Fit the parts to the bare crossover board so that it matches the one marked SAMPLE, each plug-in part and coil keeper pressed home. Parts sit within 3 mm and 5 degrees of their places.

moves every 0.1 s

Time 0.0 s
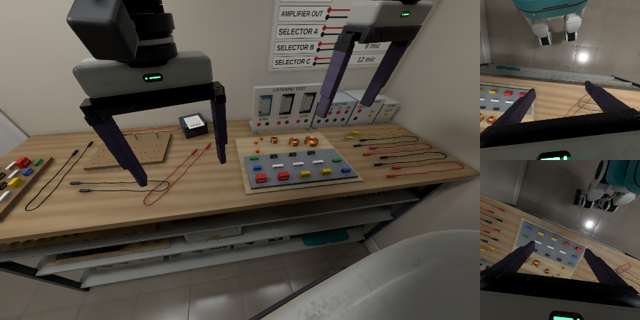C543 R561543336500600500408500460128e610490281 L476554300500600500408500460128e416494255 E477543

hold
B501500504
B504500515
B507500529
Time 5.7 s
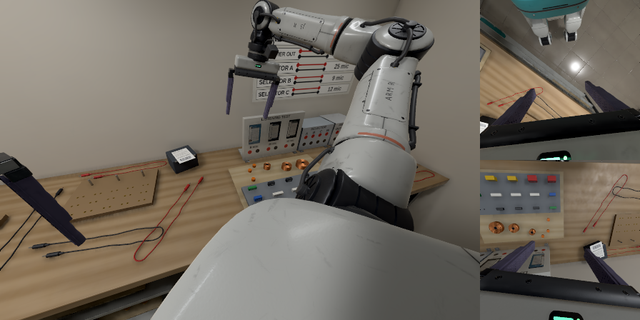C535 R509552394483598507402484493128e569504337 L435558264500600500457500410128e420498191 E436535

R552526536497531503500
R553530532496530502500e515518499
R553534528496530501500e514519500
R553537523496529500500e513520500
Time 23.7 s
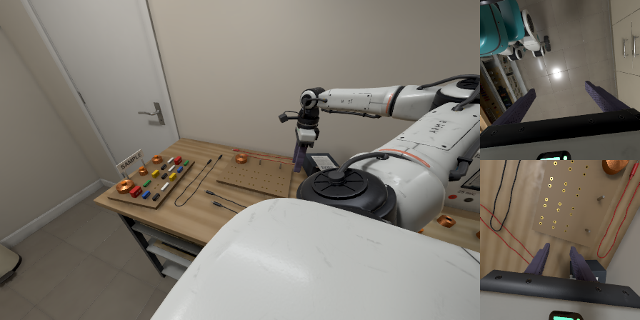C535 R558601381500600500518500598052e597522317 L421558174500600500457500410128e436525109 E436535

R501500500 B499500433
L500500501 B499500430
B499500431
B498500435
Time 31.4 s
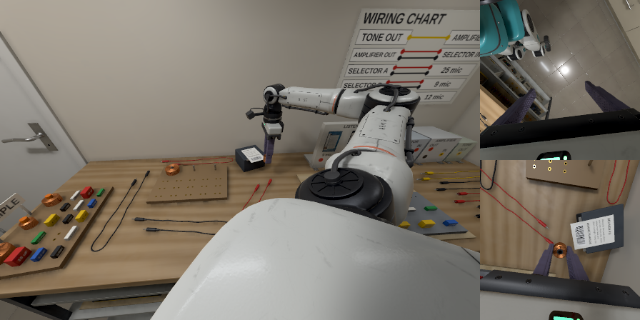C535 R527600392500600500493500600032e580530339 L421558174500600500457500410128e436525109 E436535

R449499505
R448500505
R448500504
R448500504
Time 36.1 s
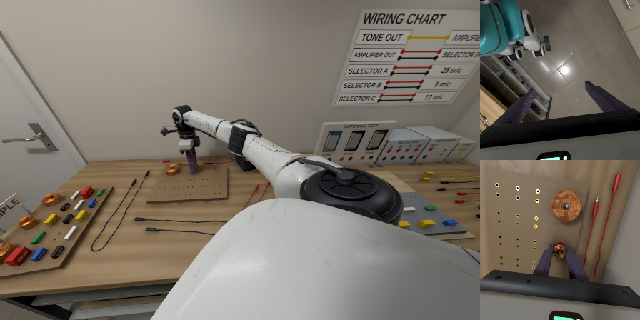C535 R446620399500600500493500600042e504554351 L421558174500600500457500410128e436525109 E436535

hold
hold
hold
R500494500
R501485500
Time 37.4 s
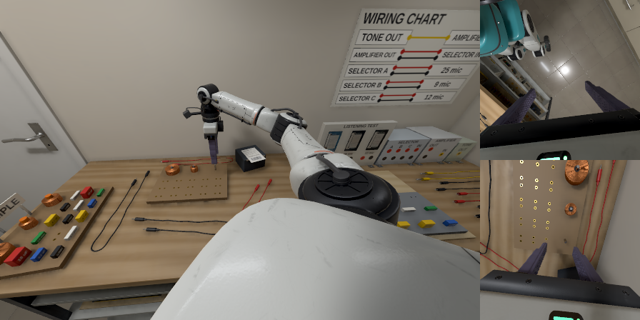C535 R476601396500600501493499600066e535549357 L421558174500600500457500410128e436525109 E436535

R554501494
R553501494
R553500494
R553500494
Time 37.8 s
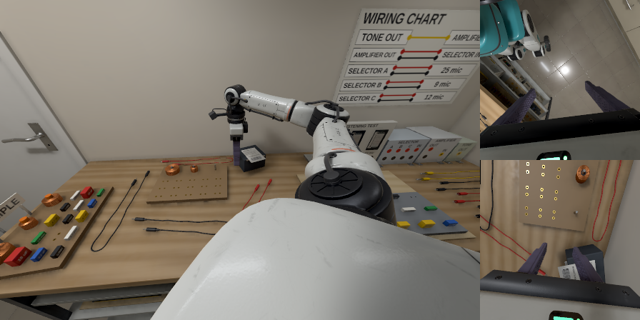C535 R499601394500600501493499600066e559542352 L421558174500600500457500410128e436525109 E436535

R553500495
R553500495
R553500494
R553500494e532481473
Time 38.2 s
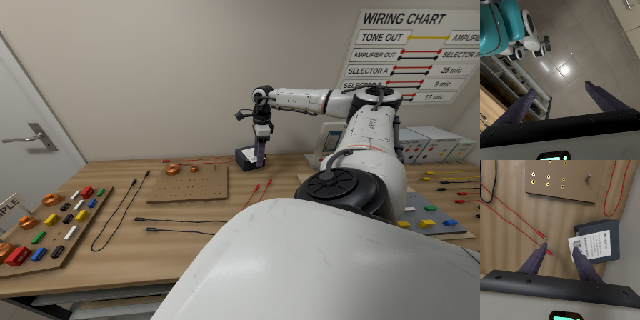C535 R523601391500600500493500600066e577530342 L421558174500600500457500410128e436525109 E436535

R553500495e528484473
R553500495e525487473
R553500494e523489473
R553500495e520491474
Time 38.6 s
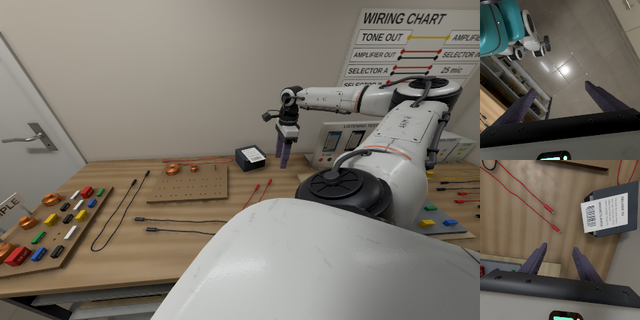C535 R546601389500600500493500600066e589524329 L421558174500600500457500410128e436525109 E436535

R553500495e518493474
R553500495e516495475
R553500495e514497477
R553500495e512500480
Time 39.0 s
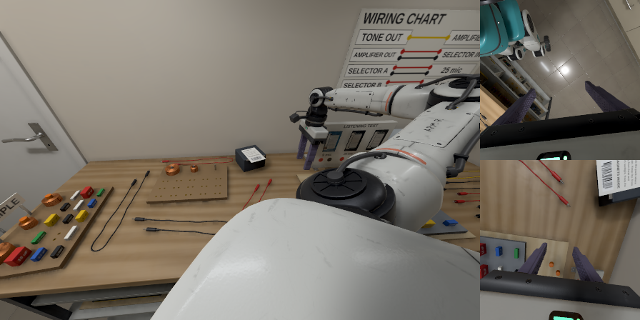C535 R570601387499600500493500600066e596522319 L421558174500600500457500410128e436525109 E436535

R553500494e511501481
R553500494e509501483
R553500495e507502486
R553500495e506505489
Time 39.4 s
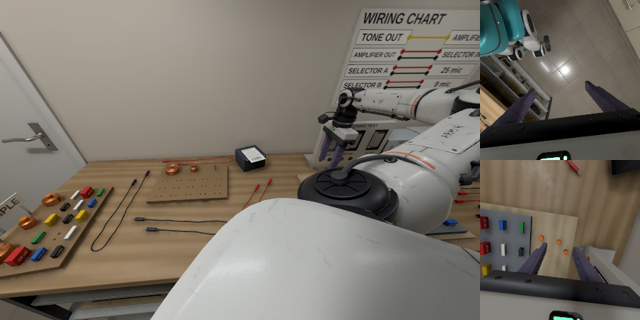C535 R594601385499600500493500600066e600523311 L421558174500600500457500410128e436525109 E436535

R553500495e505506492
R553500495
R553501495
R552502495
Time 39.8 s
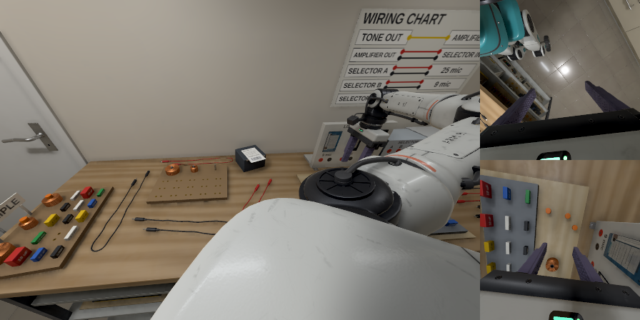C535 R617602382499600500493500600066e602526309 L421558174500600500457500410128e436525109 E436535

R551506495
R548513495
R538519496
R525523498
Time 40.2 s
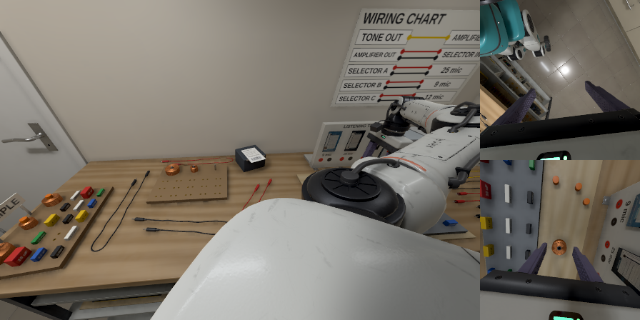C535 R636608380499600500493500600066e601533314 L421558174500600500457500410128e436525109 E436535

R513520500
R506515501
R502509500
R500505500
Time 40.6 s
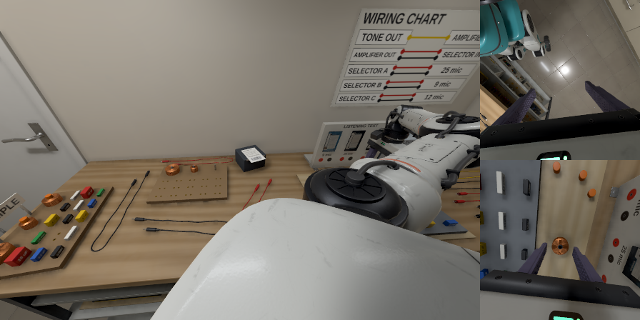C535 R638614380500600500493500600066e600537316 L421558174500600500457500410128e436525109 E436535

hold
hold
hold
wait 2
R500507500
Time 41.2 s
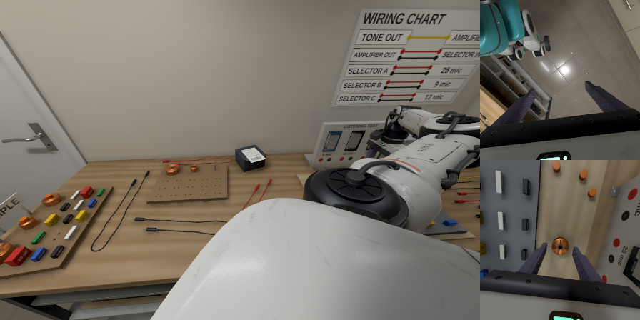C535 R638614380500600500493500600066e600537316 L421558174500600500457500410128e436525109 E436535

R500514501
R500516501
R500515501
R500511501
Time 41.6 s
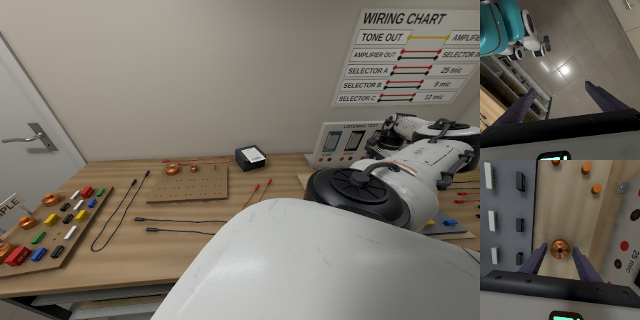C535 R638621381500600500493500600066e600541317 L421558174500600500457500410128e436525109 E436535

R500506500
hold
R500501500
hold
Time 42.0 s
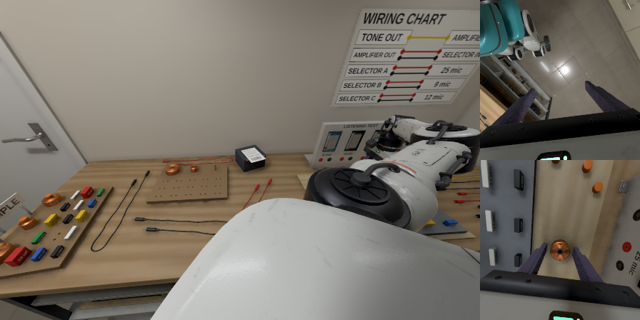C535 R638622381500600500493500600066e600542317 L421558174500600500457500410128e436525109 E436535

R500500500500500500460
R500500500500500500460
R500500500500500500460
R500500500500500500460
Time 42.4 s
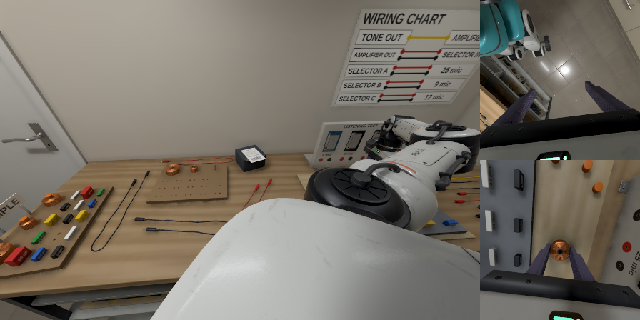C535 R638622381500600500493500600047e600542318 L421558174500600500457500410128e436525109 E436535

R500500500500500500460
R500500500500500500490
R500500500500500500490
R500500500500500500490
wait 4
R500493500
R500485500
R497473500
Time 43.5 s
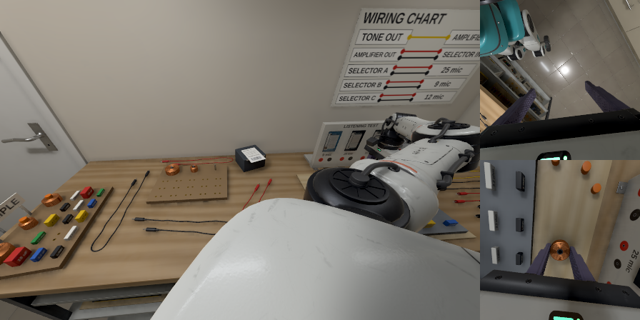C535 R638619381500600500493500600047e600540317 L421558174500600500457500410128e436525109 E436535

R493464500
R482462502e503477488
R469465504e504479486
R458475505
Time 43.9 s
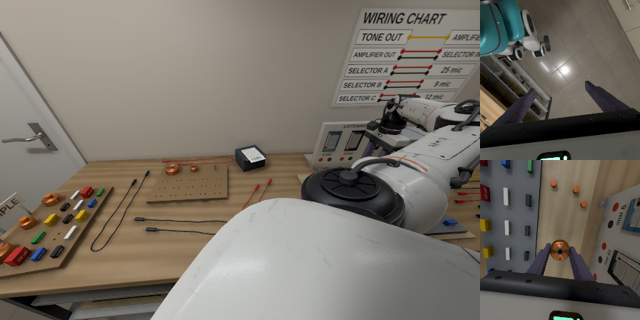C535 R630604382501600500493500600047e601530312 L421558174500600500457500410128e436525109 E436535

R451486505
R448494506
R448498507
R448500507
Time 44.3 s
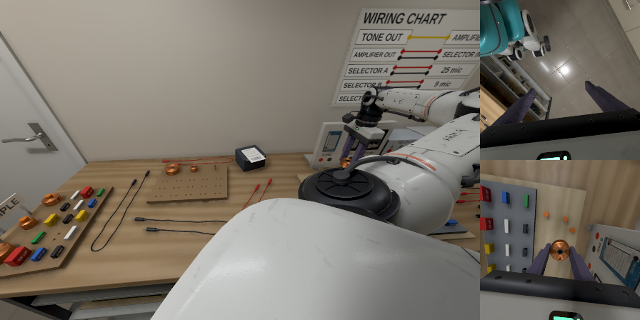C535 R608600384501600500493500600047e601524310 L421558174500600500457500410128e436525109 E436535

R447500507
R447499507e495498509
R448499506500499501500
R448500506
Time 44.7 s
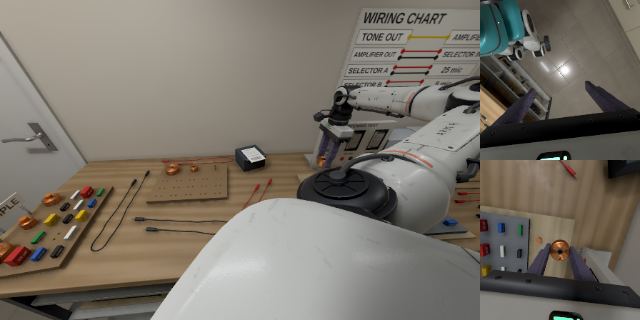C535 R585600387500600500493500600047e599522314 L421558174500600500457500410128e436525109 E436535

R448500506
R448499507
R448499507e487503522
R448499507e486506523
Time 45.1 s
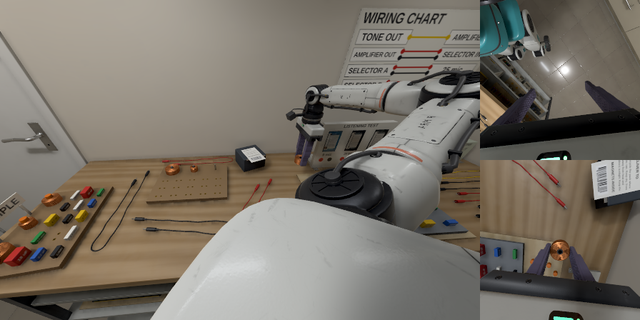C535 R562600390500600500493500600047e593521322 L421558174500600500457500410128e436525109 E436535

R448499506e484506524
R448500506e481508526
R447500507
R448499507
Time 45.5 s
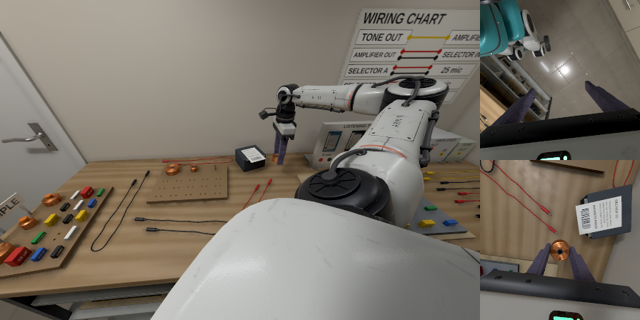C535 R539600392500600500492500600047e585525334 L421558174500600500457500410128e436525109 E436535

R448499506
R448499506
R448500507
R448500507
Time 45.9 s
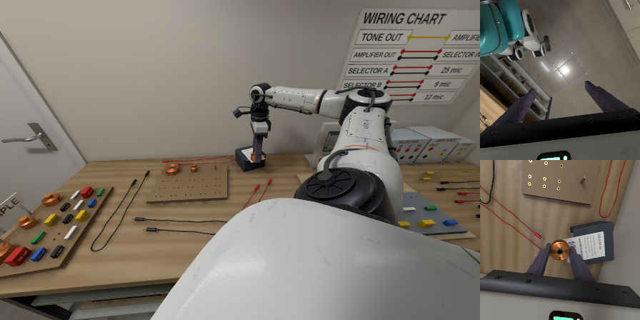C535 R516600395500600500493500600047e572533346 L421558174500600500457500410128e436525109 E436535

R448499506
R448499507
R448500507
R448502506e451521512
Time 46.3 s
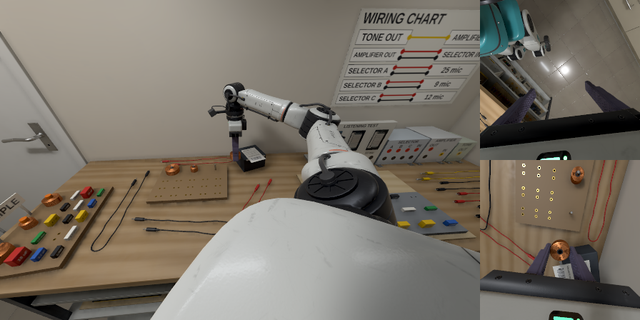C535 R492600398500600499493501600047e552546354 L421558174500600500457500410128e436525109 E436535

R450505506e449514509
R457509506
R468513504
R481513503
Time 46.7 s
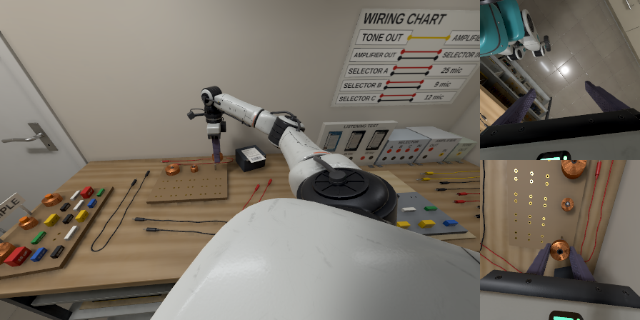C535 R474604400500600500493501600047e533552356 L421558174500600500457500410128e436525109 E436535

R492512501
R497508500
R499504500
hold
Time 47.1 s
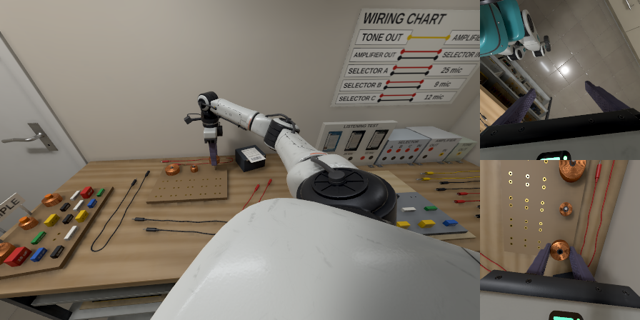C535 R471608400500600500493500600047e531553356 L421558174500600500457500410128e436525109 E436535

R501500500
hold
hold
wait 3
R500502500
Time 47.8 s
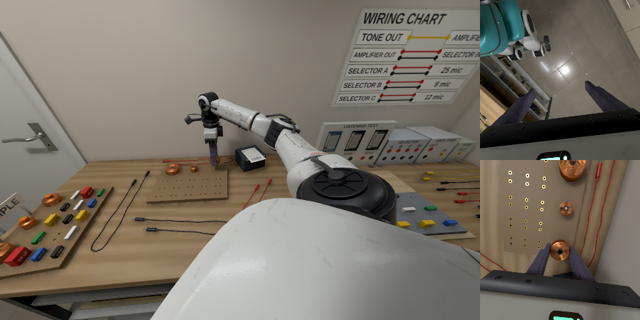C535 R471609400500600500492500600047e531553356 L421558174500600500457500410128e436525109 E436535

R499505500
R499506500
R500505500
R500504500
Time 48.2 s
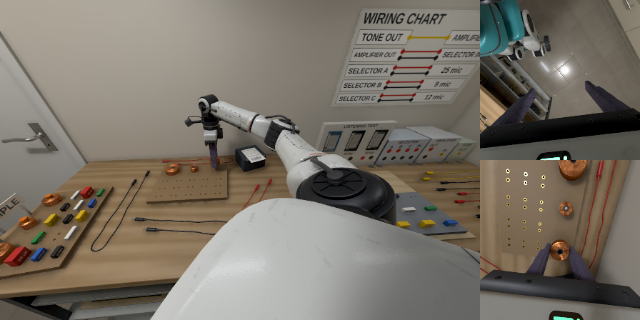C535 R471611400500600500492500600047e531554356 L421558174500600500457500410128e436525109 E436535

R500504500
R500505499
R500505499
R500502500
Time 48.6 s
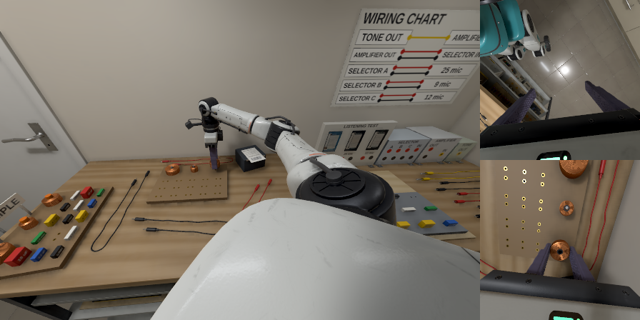C535 R471614400500600500492500600047e531555356 L421558174500600500457500410128e436525109 E436535

R500500500
hold
hold
R500509500
R500517500
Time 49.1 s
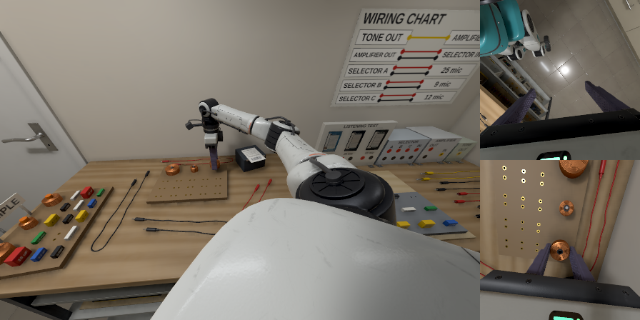C535 R471615400500600500493500600047e531555356 L421558174500600500457500410128e436525109 E436535

R500515500
R500507500
R501503500
hold
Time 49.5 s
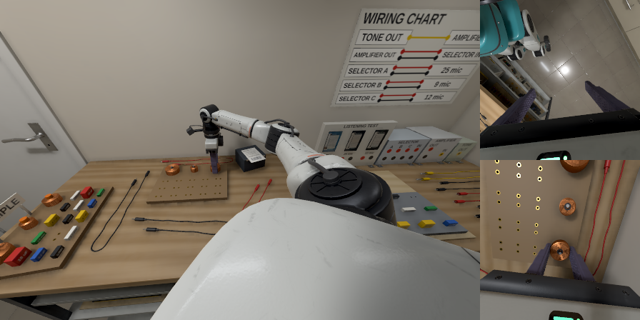C535 R471620400500600500493500600047e532556356 L421558174500600500457500410128e436525109 E436535

hold
hold
R500500500500500500510
hold
hold
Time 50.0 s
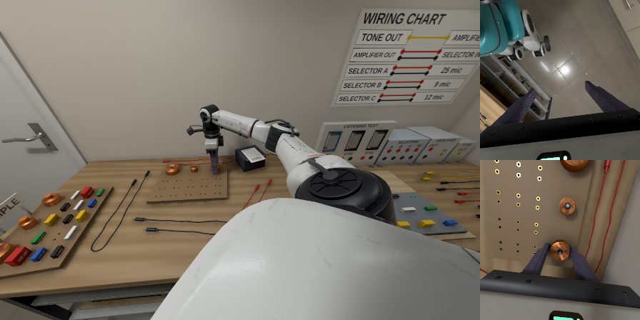C535 R471620400500600500493500600057e532556356 L421558174500600500457500410128e436525109 E436535

hold
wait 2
R500493500
R500485500
R503475500
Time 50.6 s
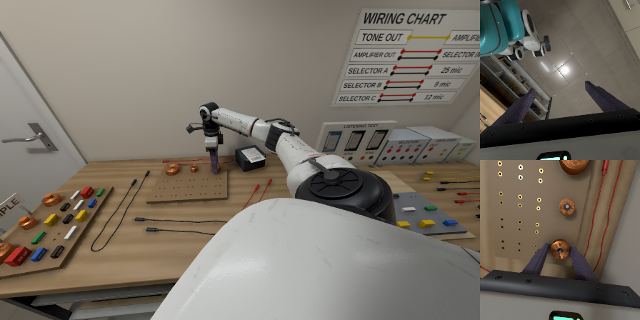C535 R471617400500600500492500600057e532556356 L421558174500600500457500410128e436525109 E436535

R508467499500500500479
R523467496
R537472494
R547483493
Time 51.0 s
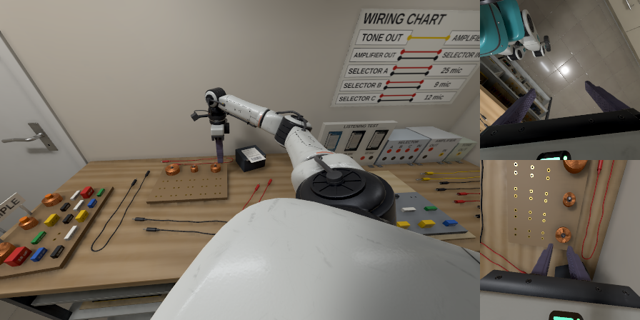C535 R481603399500600501492499600036e541550356 L421558174500600500457500410128e436525109 E436535

R551492493
R553498493
R553499492
R553500492
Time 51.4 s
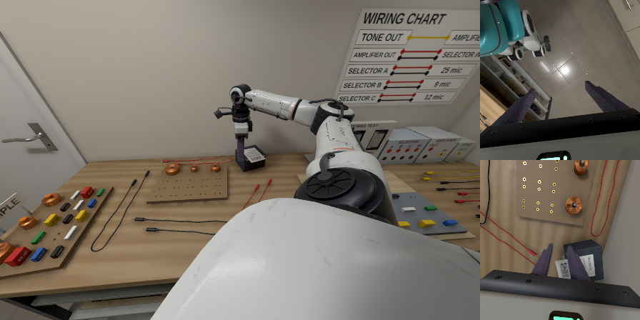C535 R504601396500600501492499600036e564539350 L421558174500600500457500410128e436525109 E436535

R553500492e539471476
R553500493
R552500493
R553500492
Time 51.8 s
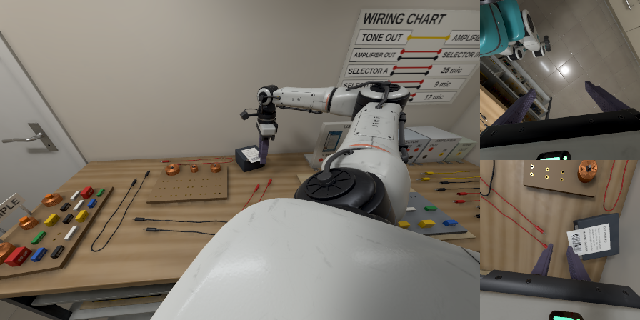C535 R527601393500600500492500600036e580527339 L421558174500600500457500410128e436525109 E436535

R553500492
R552500493
R552500493e520493474
R553500493e519496474
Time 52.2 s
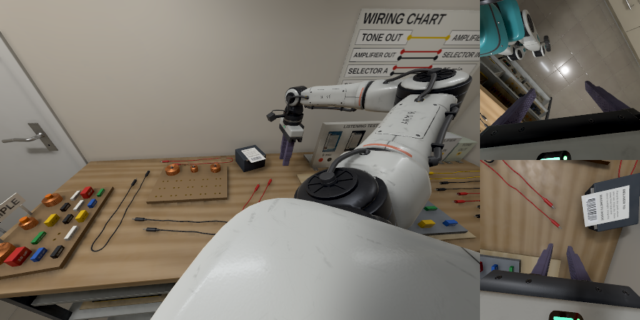C535 R551601390499600500492500600036e590520327 L421558174500600500457500410128e436525109 E436535

R553500493e516496476
R553500493e514497477
R552502492e513500479
R552506493e511503482
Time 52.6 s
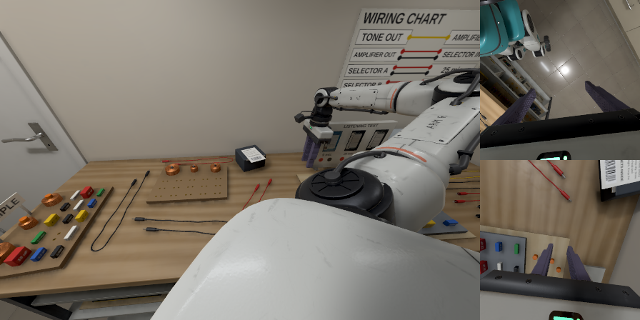C535 R574602387499600500492500600036e597520316 L421558174500600500457500410128e436525109 E436535

R549512494e509505486
R538519495e506507492
R525523497e504509497
R513520498
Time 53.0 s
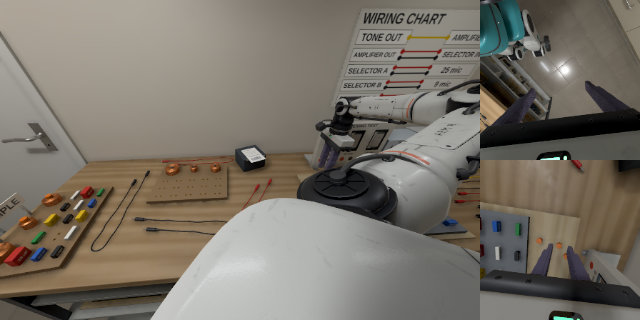C535 R591609385499600500492500600036e600523312 L421558174500600500457500410128e436525109 E436535

R505515499
R502509500
R500504501
hold
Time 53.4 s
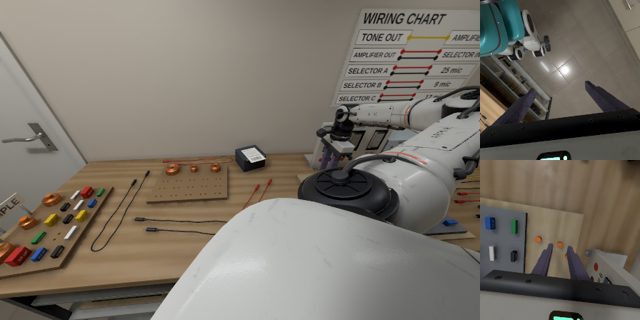C535 R592614384500600500492500600036e600525313 L421558174500600500457500410128e436525109 E436535

hold
R500500500
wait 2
R500508500
R500515499
